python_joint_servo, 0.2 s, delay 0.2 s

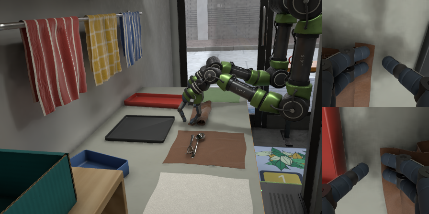R joints -18 -3 115 -16 -62 -161, 527 -101 24, 20 0 -98, -98 0 -20, 16, tips 0 -17 146, 12 16 147, -12 16 147. L joints -18 -4 117 -16 -64 -162, 516 131 23, 18 0 -98, 98 0 18, 16, tips 0 18 145, 12 -16 146, -12 -16 147. Torso joints 549. Base. Camera 329 1328 515, 24 -91 -33, -97 -23 -6
right.servo_j([-0.313, -0.058, 2.007, -0.272, -1.085, -2.806])
right.gripper.move(0.016)
right.move_thumb(0.000, -0.017, 0.146)
right.move_index(0.012, 0.016, 0.147)
right.move_middle(-0.012, 0.016, 0.147)
left.servo_j([-0.308, -0.075, 2.037, -0.273, -1.121, -2.830])
left.gripper.move(0.016)
left.move_thumb(0.000, 0.018, 0.145)
left.move_index(0.012, -0.016, 0.146)
left.move_middle(-0.012, -0.016, 0.147)
torso.move(0.549)
base.move(0.000, 0.000, 0.000)

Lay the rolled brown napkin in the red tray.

right.servo_j([-0.327, -0.068, 2.050, -0.307, -1.053, -2.789])
left.servo_j([-0.290, -0.076, 2.071, -0.274, -1.087, -2.847])
left.gripper.move(0.017)
left.move_index(0.012, -0.017, 0.146)
left.move_middle(-0.012, -0.016, 0.146)
